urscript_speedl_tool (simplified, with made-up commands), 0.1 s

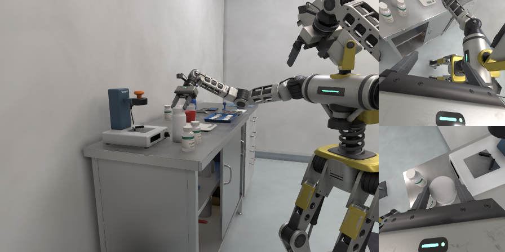R -55 180 1292, -40 69 -60, -83 0 55, 61. L 387 -32 893, -3 66 75, 94 -23 24, 110. Camera 1257, 0 21 98, 100 2 0

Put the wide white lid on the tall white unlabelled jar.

right: speedl(in_tool([0.000, -0.001, 0.000, -0.06, -0.05, -0.06]), a=5)
right: rq_move(45)
left: speedl(in_tool([0.000, 0.000, 0.000, 0.00, 0.00, 0.00]), a=5)
left: rq_move(0)
